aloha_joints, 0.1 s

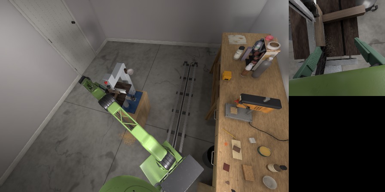R joints -7 59 41 -16 106 -32, 1031 60 1081, -41 -32 -86, -62 78 0, 103. Torso joints 637. Base. Camera -12 44 2181, 49 -23 -84, -63 -76 -16
[-0.128, 1.038, 0.720, -0.280, 1.851, -0.556, 0.99, 0.637, 0.000, 0.000, 0.000]

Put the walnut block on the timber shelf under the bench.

[-0.119, 1.067, 0.706, -0.294, 1.874, -0.538, 0.99, 0.637, 0.000, 0.000, 0.000]
